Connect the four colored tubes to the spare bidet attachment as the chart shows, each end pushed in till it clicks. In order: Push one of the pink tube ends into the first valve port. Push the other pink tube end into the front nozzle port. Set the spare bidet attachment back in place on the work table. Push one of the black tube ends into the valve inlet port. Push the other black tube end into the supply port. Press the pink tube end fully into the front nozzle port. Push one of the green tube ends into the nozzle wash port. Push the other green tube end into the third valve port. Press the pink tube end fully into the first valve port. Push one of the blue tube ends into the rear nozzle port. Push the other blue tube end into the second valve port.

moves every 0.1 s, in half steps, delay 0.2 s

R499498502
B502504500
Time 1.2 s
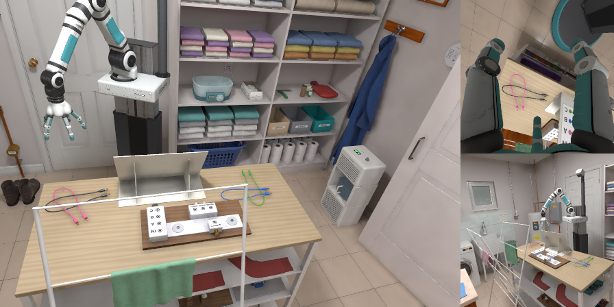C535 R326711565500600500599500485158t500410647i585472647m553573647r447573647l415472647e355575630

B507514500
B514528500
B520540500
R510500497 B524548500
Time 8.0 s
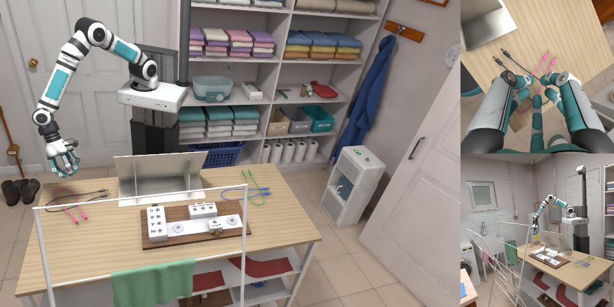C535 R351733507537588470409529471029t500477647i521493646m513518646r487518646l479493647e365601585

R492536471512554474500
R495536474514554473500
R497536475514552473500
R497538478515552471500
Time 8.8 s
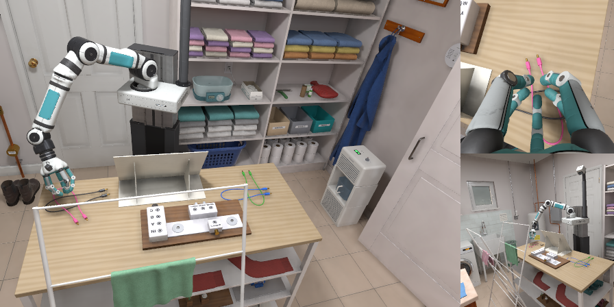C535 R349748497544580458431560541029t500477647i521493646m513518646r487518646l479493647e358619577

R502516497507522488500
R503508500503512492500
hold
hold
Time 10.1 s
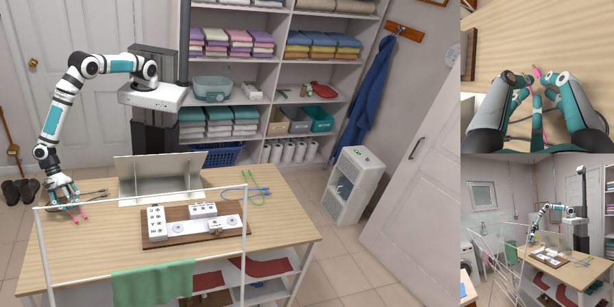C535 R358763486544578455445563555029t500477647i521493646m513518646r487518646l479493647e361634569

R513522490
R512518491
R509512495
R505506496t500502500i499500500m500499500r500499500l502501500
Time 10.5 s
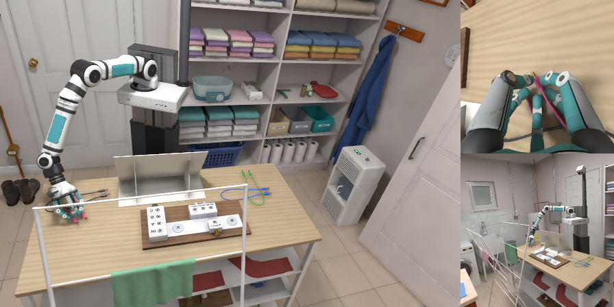C535 R361768483544578455445563555029t500477647i521493646m513518646r487518646l479493647e363639567

R500504500t500505500i496502500m497496500r503496500l505502500
R498502503t500508500i493503500m495494500r505494500
R498502506t500505500i496502500m497497500r503497500l506502499
R499502504t500505500i495501500m497497500r503497500l506502500
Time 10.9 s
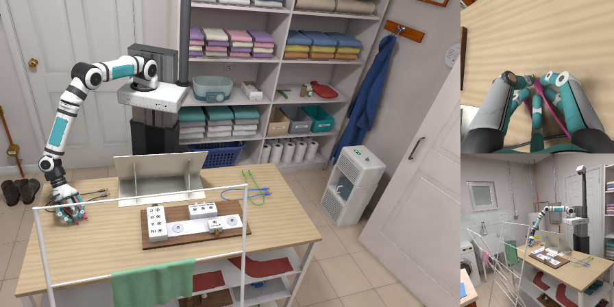C535 R361769483544578455445563555020t500482647i518494647m511515646r489515646l482494647e363641567

R499500504t500501499i499500499m499499499r501499499l502500499
Rt500504498i494502497m496495497r504495497l505502497
Rt500505497i492502496m494494496r506494496l507502496
Rt500505498
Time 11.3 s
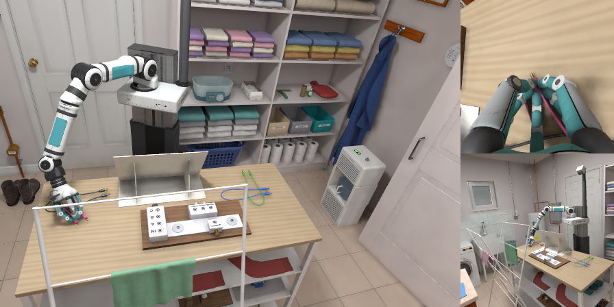C535 R361770483544578455445563555013t500487646i513496645m510511646r490511646l487496646e363641567

R499496502
R499494502
R500486500
R502480501
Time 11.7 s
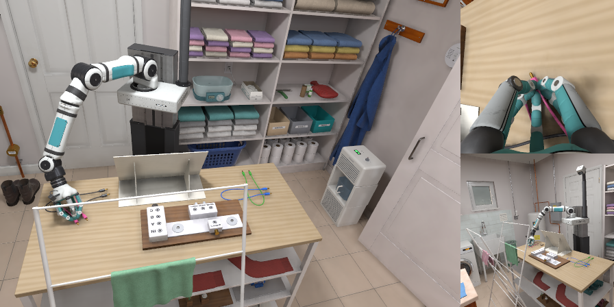C535 R361770483544578455445563555009t500489645i511496644m509510645r491510645l489497645e363641567

R502472501
R502466501
R502458501
R503454502
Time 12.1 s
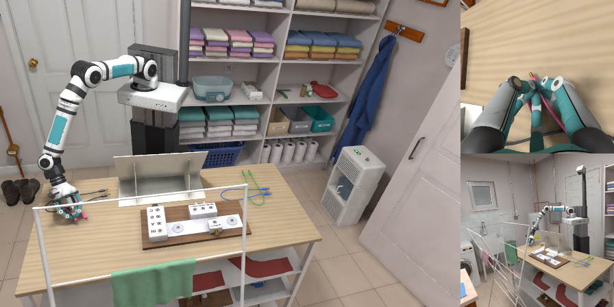C535 R361765483544578455445563555009t500489645i511496645m509510645r491510645l489497645e363636568

R503456500
R504462498
R503478500
hold
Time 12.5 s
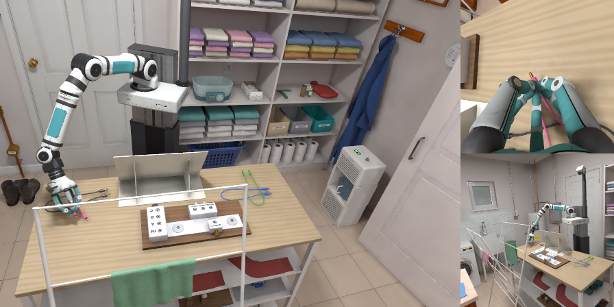C535 R361757483544578455445563555009t500489645i511496645m509510645r491510645l489497645e365629569

R499498502
hold
hold
hold
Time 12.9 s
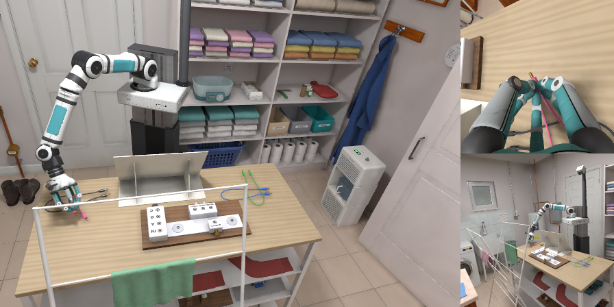C535 R362755482544578455445563555009t500489645i511496645m509510645r491510645l489497645e365628569

R503488502500496507500
R509478502502492514500
R517474501503488520500
R526478500503486522500
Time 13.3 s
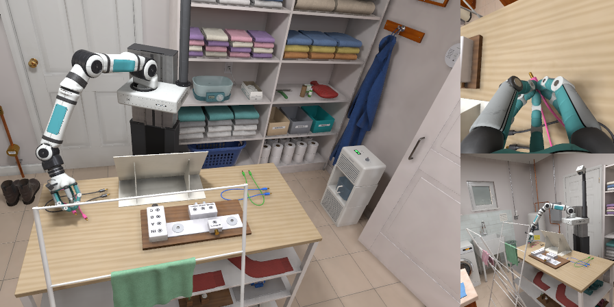C535 R363752482541581457439559553009t500489645i511496645m509510645r491510645l489497645e366625569

R538474499502484527500
R551472499504482531500
R561474499504480534500
R568476497504480534500
